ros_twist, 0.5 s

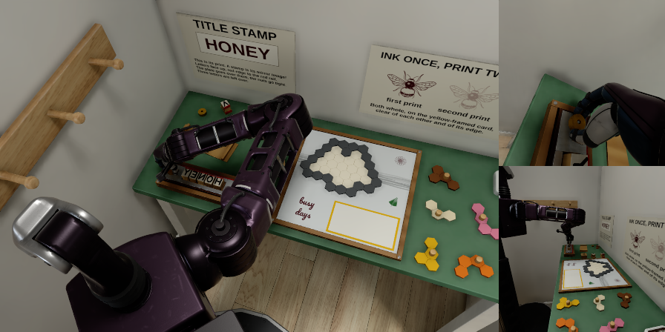R 473 -146 39, 0 1 -100, 95 31 0, 22, tips 10 21 104, 21 54 105, 5 58 106, -8 34 49, -18 34 44. Base. Camera -216 -122 980, 51 -19 -84, -49 -87 -10

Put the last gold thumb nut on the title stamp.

twist: {linear: {x: 0.011, y: -0.009, z: 0.076}, angular: {x: 0.00, y: 0.00, z: 0.00}}
gripper: {position: 0.046}
thumb: {thumb_x: 0.004, thumb_y: -0.020, thumb_z: 0.000}
index: {index_x: -0.001, index_y: 0.026, index_z: 0.001}
middle: {middle_x: 0.000, middle_y: 0.015, middle_z: 0.000}
ring: {ring_x: 0.000, ring_y: 0.002, ring_z: 0.010}
little: {little_x: 0.002, little_y: -0.002, little_z: 0.008}
cmd_vel: {linear: {x: 0.000, y: 0.000}, angular: {z: 0.000}}
